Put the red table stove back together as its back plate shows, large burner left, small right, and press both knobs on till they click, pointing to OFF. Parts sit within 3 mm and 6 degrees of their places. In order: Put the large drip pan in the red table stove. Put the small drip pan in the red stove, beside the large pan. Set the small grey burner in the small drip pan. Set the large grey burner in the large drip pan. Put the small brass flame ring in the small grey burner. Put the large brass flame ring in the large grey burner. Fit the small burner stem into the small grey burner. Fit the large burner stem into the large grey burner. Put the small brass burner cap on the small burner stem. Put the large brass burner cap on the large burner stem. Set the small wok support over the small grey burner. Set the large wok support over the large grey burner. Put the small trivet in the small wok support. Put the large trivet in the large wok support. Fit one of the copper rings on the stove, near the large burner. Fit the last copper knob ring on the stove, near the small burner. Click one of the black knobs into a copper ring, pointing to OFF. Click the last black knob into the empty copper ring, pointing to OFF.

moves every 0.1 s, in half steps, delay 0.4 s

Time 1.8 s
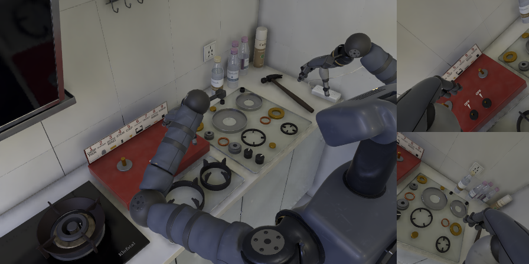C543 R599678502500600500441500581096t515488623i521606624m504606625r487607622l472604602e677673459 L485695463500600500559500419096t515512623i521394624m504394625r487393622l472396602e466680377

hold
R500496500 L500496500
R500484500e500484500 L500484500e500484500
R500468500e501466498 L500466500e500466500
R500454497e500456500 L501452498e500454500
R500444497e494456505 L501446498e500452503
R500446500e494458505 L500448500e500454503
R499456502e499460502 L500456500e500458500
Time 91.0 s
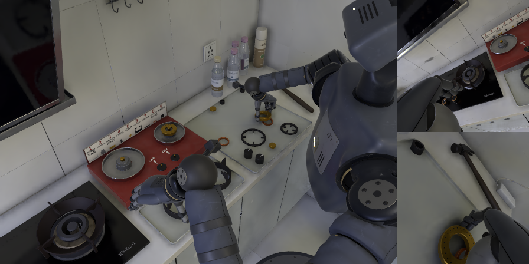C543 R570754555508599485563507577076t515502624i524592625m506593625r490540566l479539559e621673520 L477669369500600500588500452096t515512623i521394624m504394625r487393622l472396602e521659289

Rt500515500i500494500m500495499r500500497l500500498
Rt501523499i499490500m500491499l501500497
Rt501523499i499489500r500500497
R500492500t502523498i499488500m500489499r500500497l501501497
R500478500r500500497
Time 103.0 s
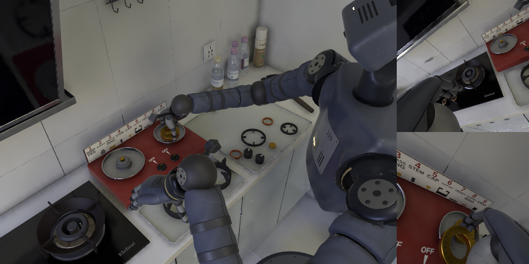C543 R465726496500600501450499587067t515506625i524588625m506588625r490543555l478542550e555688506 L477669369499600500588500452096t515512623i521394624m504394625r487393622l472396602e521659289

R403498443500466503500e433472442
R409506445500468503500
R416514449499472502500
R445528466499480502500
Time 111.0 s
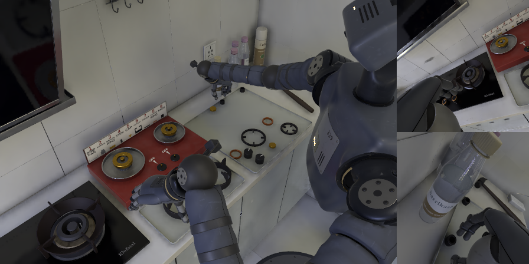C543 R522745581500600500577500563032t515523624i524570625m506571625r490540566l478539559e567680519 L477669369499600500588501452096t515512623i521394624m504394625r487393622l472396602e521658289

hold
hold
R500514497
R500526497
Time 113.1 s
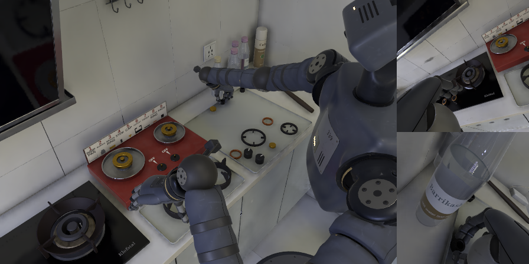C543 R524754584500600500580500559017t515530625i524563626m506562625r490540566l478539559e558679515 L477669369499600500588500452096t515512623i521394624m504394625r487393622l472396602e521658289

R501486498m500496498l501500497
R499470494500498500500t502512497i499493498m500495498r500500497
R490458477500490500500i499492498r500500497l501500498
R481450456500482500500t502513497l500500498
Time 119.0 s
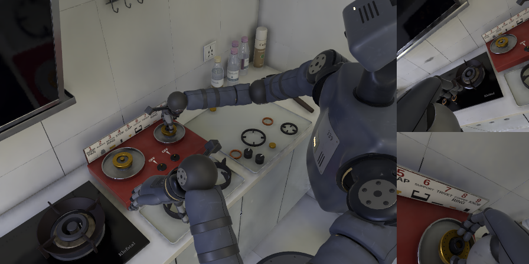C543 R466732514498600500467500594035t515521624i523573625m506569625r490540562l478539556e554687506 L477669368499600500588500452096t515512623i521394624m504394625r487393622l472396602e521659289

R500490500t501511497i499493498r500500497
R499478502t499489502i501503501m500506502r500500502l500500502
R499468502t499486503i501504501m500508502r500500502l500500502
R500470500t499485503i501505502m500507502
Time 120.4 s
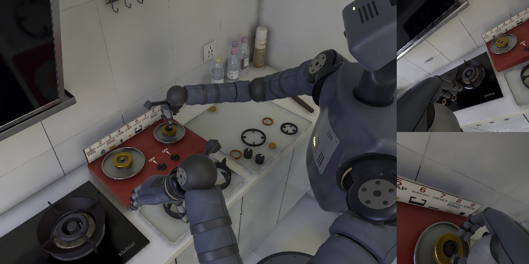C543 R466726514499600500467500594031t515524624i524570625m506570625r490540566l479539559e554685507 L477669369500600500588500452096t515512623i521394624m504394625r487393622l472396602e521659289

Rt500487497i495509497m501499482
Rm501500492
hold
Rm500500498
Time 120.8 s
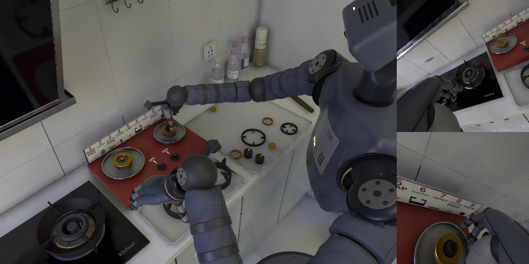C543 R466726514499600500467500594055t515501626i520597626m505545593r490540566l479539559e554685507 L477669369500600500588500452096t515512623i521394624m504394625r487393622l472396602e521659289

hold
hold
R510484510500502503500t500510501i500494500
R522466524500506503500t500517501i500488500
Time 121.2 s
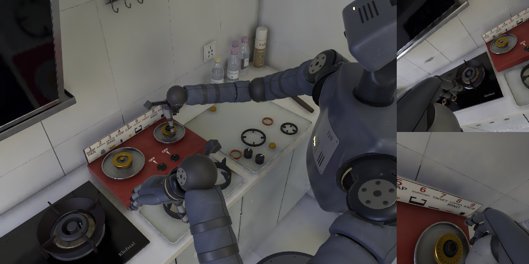C543 R466726514499600500467500594069t515488623i515602625m506543575r490540566l479539559e554685507 L477669368500600500588500452096t515512623i521394624m504394625r487393622l472396602e521659289

R542460544499510504500i500488500
R559464562496514505500t500513500i500488500
R569468574498518506500t499514500i499486500
R572472577498520506500t500515500i500487500e568468549
R572474577498518506500t500513500i500488500
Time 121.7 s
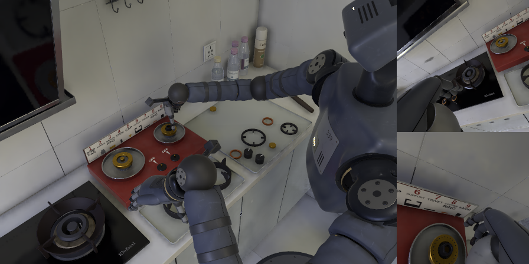C543 R468723516497600500469499595058t516497624i515596625m506543574r490540566l479539559e556684510 L477669368500600500588500452096t515512623i521394624m504394625r487393622l472396602e521659289

R572474577499518504500t500503500i500495500
R574476578499520504500t501520496i502478496m500500498r500501498l500500499
R574476578500520507500t500501500i500496500m500500501r500500501l500499500
R574474578500518507500t500501500i500498500m500500501r500500501
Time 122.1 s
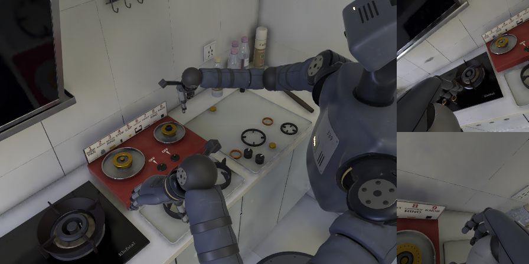C543 R481716531493600499481500598032t515515624i515579625m506543574r490540566l479539559e569679519 L477669369500600500588500452096t515512623i521394624m504394625r487393622l472396602e521659289

R572474577501518506500i499508502m500500501l500500501
R572474577501518506500t500497501
R571476576501518506500
R572476577501520506500
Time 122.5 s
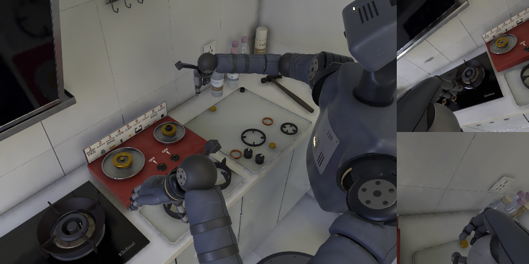C543 R497711548488599499495500600009t516529623i516563624m506543573r490540565l479539559e585670527 L477669368500600500588500452096t515512623i521394624m504394625r487393622l472396602e521659289

R574478578501520506500
R576482579502520507500
R576486579504520505500
R576492579504520505500
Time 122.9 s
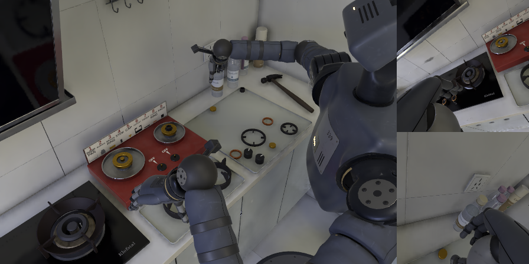C543 R512705564483598501508500600019t515523624i515571626m506543574r490540566l479539560e599662531 L477669369500600500588500452096t515512623i521394624m504394625r487393622l472396602e521659289

R574498578502520507500e523510490
R574502578502520507500
R571508576504518505500
R564534568502516504500
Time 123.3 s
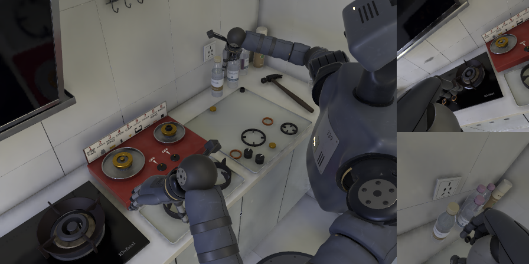C543 R527701582478598505523500597020t515522625i515571626m506543574r490540566l479539560e608667527 L477669369500600500588500452096t515512623i521394624m504394625r487393622l472396602e521659289

R552562557502514504500
R532586537503510502500e501520488
R517600518e496522489
R507608508503504500500e488528486
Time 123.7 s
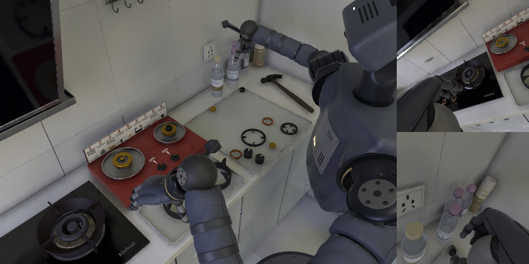C543 R543701599475596509536501593020t515522625i515571626m506543574r490540566l479539560e612670525 L477669369500600500588500452096t515512623i521394624m504394625r487393622l472396602e521659289

R502608504502502501500e480532487
R503604502e475534486
R503596502e472530487
R502574501500502500500e474522491
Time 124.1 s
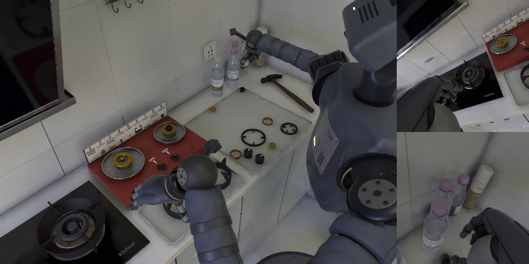C543 R551718608474596512543501590020t515522625i515571626m506543574r490540566l479539560e612674523 L477669369499600500588500452096t515512623i521394624m504394625r487393622l472396602e521659289

R502550501
R500526500
hold
hold
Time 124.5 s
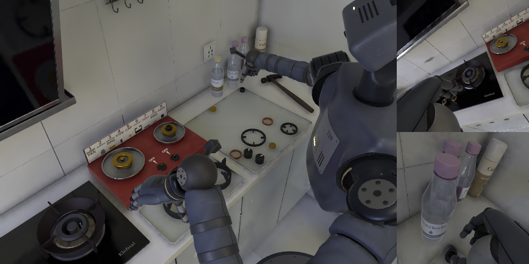C543 R552741609473596512543500590020t515522625i515571626m506543574r490540566l479539560e606681520 L477669369499600500588500452096t515512623i521394624m504394625r487393622l472396602e521658289

hold
hold
R501512498
R501522498
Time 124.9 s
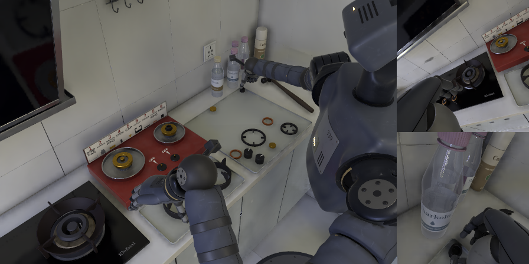C543 R552748609474596513544500590020t515522625i515571626m506543574r490540566l479539560e603683519 L477669368499600500588500452096t515512623i521394624m504394625r487393622l472396602e521659289

R501528498
R499524502
R500516500
hold
hold
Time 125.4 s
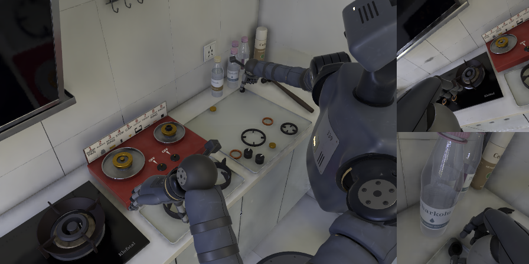C543 R552750609474596513544500590020t515522625i515571626m506543574r490540566l479539560e603684518 L477669369499600500588500452096t515512623i521394624m504394625r487393622l472396602e521659289

hold
Rt500507500i500494500
hold
Ri500494500
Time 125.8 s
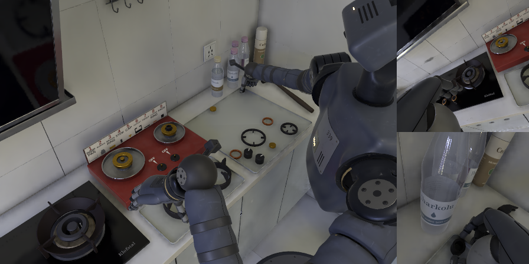C543 R552754609474596513544500590020t515522625i515571626m506543574r490540566l479539560e601685518 L477669369500600500588500452096t515512623i521394624m504394625r487393622l472396602e521659289

Rt500505500i500499500
Rt500505500i500500499
hold
Rt500502499i500494499
Rt500507497i501487497m500500498r500500498l500500498
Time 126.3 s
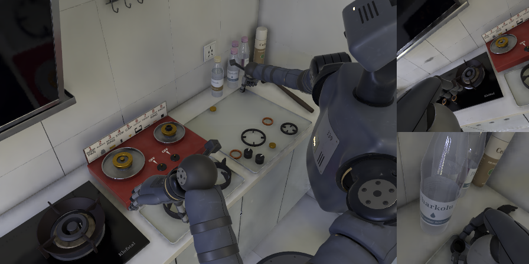C543 R552754609474596513544500590012t515529625i515568626m506543574r490540566l479539560e601685518 L477669369499600500588500452096t515512623i521394624m504394625r487393622l472396602e521659289

R500492500t500506498m500500497r500500497
R500478500i501489497m500500497l500500497
R492462487500496500500t501508498m500500497r500500497
R480452460500488500500t501511497i501490498m500500497r500500497l501501498
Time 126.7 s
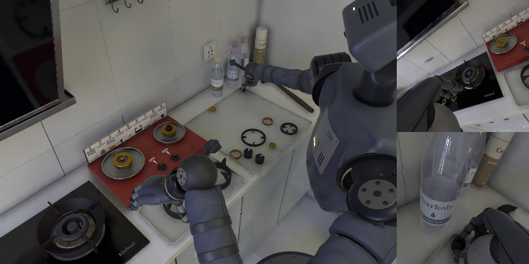C543 R552754609474596513544500590009t515532625i515569626m506543574r490540566l479539560e601685518 L477669369500600500588500452096t515512623i521394624m504394625r487393622l472396602e521659289

R468454433500480500500t501512497m500500497l501501498
R456464415500474500500t501513496i502488497m500500497r500501498l500501498e554496485
R448474406500470500500t501513496i502486496r500501498l500500498e545498484
R445480404500468500500t501514496i502485496m500501498r500501498l500500498e534500485
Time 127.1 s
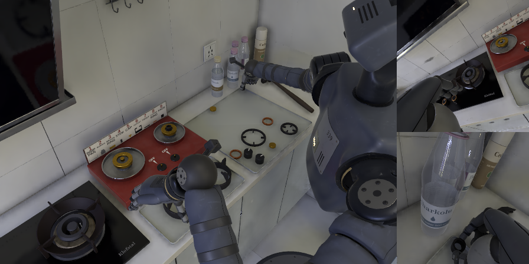C543 R551749608474596512543500590009t515531624i515565625m506543571r490540563l478539557e604684518 L477669369500600500588500452096t515512623i521394624m504394625r487393622l472396602e521659289

R443482405499468502500t501515495i502484495m500501498r499501498l500501498e524502488
R441482406499468502500t502516495i503483495m500501498r499501498e515500494
R438482406500468500500e507498498
R437482408498468499500t501517494m500500498r500501498l500501498e499498502
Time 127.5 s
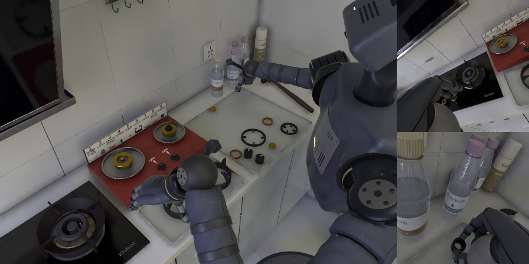C543 R543741591472596508527500596008t515532624i515566625m506543567r491541560l479540554e614683515 L477669368499600500588500452096t515512623i521394624m504394625r487393622l472396602e521658289

R434480411497468500500e491498506
R433480412499468502500e484498511
R432480414500470500500e478498513
R431480416500470500500e469498514
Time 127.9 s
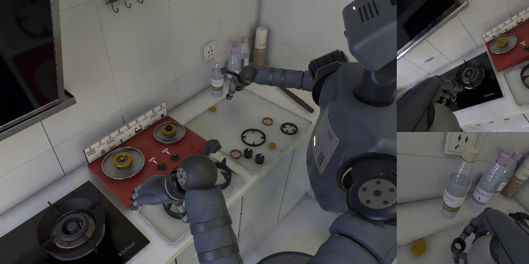C543 R530737570471596502504499600008t515532624i515565625m506545565r490542558l478541553e618683513 L477669369500600500588500452096t515512623i521394624m504394625r487393622l472396602e521658289

R428480416499468502500e461498516
R427480418499468502500
R426480419500468500500
R423480420500468500500
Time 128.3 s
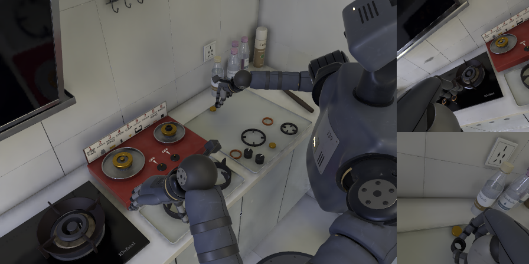C543 R516733551472596495481500598008t515532624i515566626m506544563r490542556l478542551e615683515 L477669369500600500588500452096t515512623i521394624m504394625r487393622l472396602e521659289

R420482423498468499500
R419482424497468500500
R418482426499468502500
R416484425499468502500
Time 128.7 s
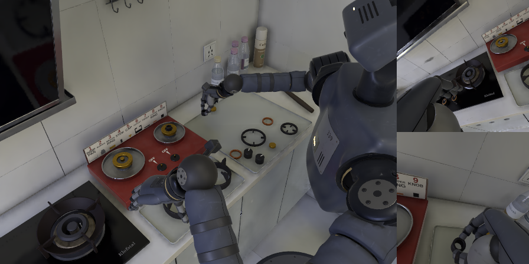C543 R501729532473596488458499591008t515532624i515566626m506544563r490542556l478542551e605684518 L477669369499600500588500452096t515512623i521394624m504394625r487393622l472396602e521659289

R415488426500468500500
R411492428500468500500
R410496430499470502500
R410496433499470502500t502516495m500501499r500501499
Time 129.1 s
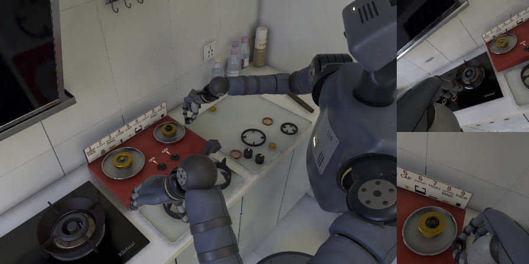C543 R484725515477596482438500579008t515532624i515566626m506544563r490542556l478542551e590686518 L477669369499600500588500452096t515512623i521394624m504394625r487393622l472396602e521659289

R409496435500468500500
R407496438500468500500
R404498438499470502500
R404498438499470502500
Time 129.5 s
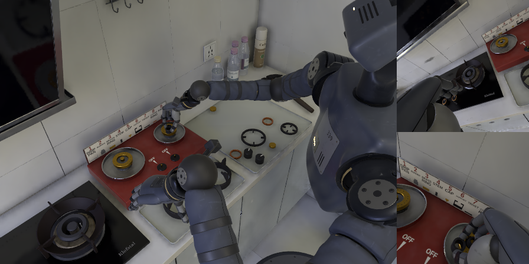C543 R465724500482596477422500562008t515532624i515566626m506544563r490542556l478542551e572690512 L477669369499600500588500452096t515512623i521394624m504394625r487393622l472396602e521659289

R406500442500470503500
R410506447500472503500
R427516458500478500500
R454528475500488500500
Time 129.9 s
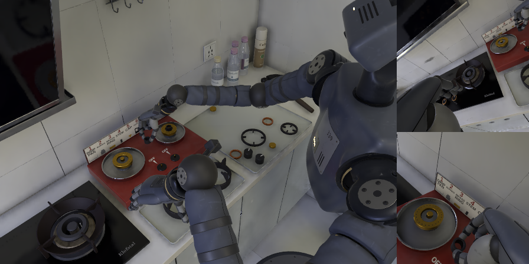C543 R445723486489596473409501542008t515532624i515565626m506545562r490543556l478542551e552689502 L477669369499600500588500452096t515512623i521394624m504394625r487393622l472396602e521659289

R480528490499494502500
R496516499
hold
R502500501502502501500
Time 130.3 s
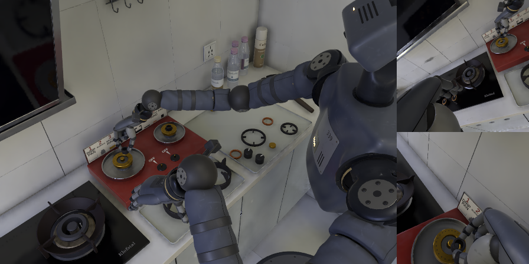C543 R426724474494596472402501522008t515532624i515565626m506545562r490543556l478542551e533682490 L477669368499600500588500452096t515512623i521394624m504394625r487393622l472396602e521659289

hold
hold
R500500500
R502502501498500499500
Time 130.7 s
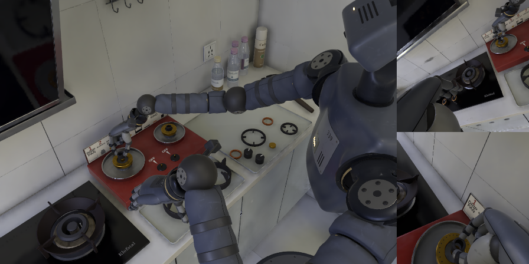C543 R424728473494596471402500519008t515532624i515565626m506545562r490543556l478542551e530681487 L477669369499600500588500452096t515512623i521394624m504394625r487393622l472396602e521659289

R502506501
R502508501498500499500t503517495
R501508498
R501508498
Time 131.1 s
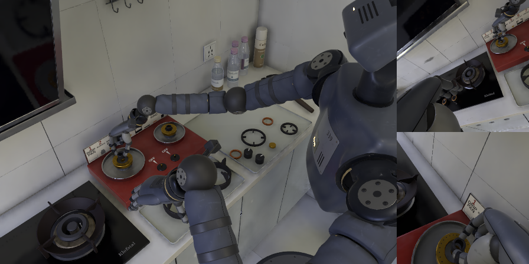C543 R424728472494596472402500520008t515532624i515565626m506545562r490543556l478542551e531681487 L477669368500600500588500452096t515512623i521394624m504394625r487393622l472396602e521659289

R500508500
R500510500
R500508500
R500508500
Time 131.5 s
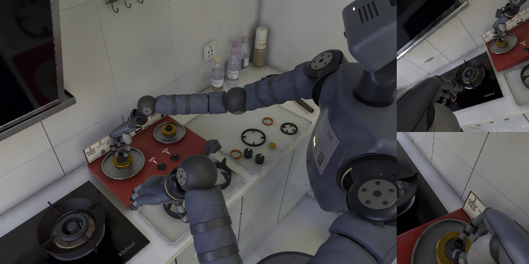C543 R424729473495596471402501520008t516532624i515565626m506545562r490543556l478542551e530681486 L477669368500600500588500452096t515512623i521394624m504394625r487393622l472396602e521659289

R500508500
R501508498
hold
hold
